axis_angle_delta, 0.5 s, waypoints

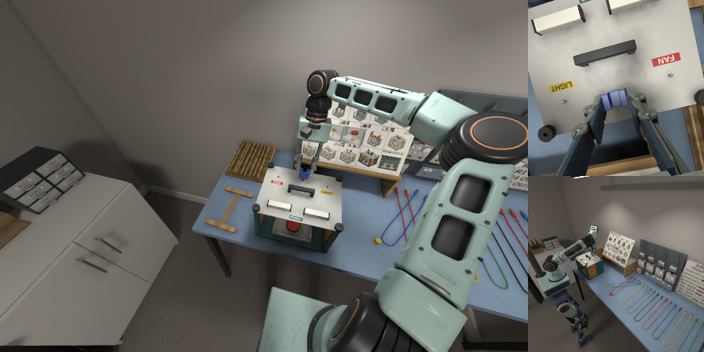R 484 139 237, -24 -1 -97, -2 100 -1, 31. Base. Head 15 49. Camera -4 156 732, 64 18 -75, 27 -96 0

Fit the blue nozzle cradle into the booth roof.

position: 0.0 0.0 -1.5; rotation: 0.84 -0.15 -0.53 0.1; gripper: 0.0
base: 0.0 0.0 0.0
